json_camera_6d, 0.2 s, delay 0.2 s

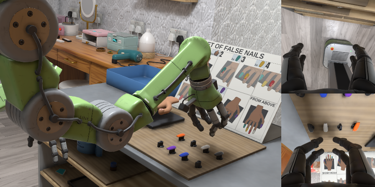R 204 95 1112, 26 80 54, -64 -27 71, 24, tips 19 -20 147, 18 20 147, -18 20 147, -18 -20 147. L -306 184 1245, -7 96 29, 72 25 -65, 126, tips 18 74 147, 18 -74 147, -18 -74 147, -18 74 147. Base. Camera 1246, 7 -95 -29
{"right": {"position": [0.204, 0.095, 1.112], "rotation": [-0.720, 0.532, -0.446, -0.645, -0.275, 0.713], "gripper": 0.024, "thumb": [0.019, -0.020, 0.147], "index": [0.018, 0.020, 0.147], "middle": [-0.018, 0.020, 0.147], "ring": [-0.018, -0.020, 0.147]}, "left": {"position": [-0.306, 0.184, 1.245], "rotation": [0.692, -0.158, 0.704, 0.718, 0.250, -0.650], "gripper": 0.126, "thumb": [0.018, 0.074, 0.147], "index": [0.018, -0.074, 0.147], "middle": [-0.018, -0.074, 0.147], "ring": [-0.018, 0.074, 0.147]}, "base": [0.000, 0.000, 0.000]}

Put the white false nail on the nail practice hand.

{"right": {"position": [0.209, 0.104, 1.110], "rotation": [-0.718, 0.535, -0.445, -0.644, -0.269, 0.716], "gripper": 0.025, "thumb": [0.019, -0.020, 0.147], "index": [0.018, 0.020, 0.147], "middle": [-0.018, 0.020, 0.147], "ring": [-0.018, -0.020, 0.147]}, "left": {"position": [-0.306, 0.184, 1.245], "rotation": [0.692, -0.158, 0.704, 0.718, 0.250, -0.650], "gripper": 0.126, "thumb": [0.018, 0.074, 0.147], "index": [0.018, -0.074, 0.147], "middle": [-0.018, -0.074, 0.147], "ring": [-0.018, 0.074, 0.147]}, "base": [0.000, 0.000, 0.000]}
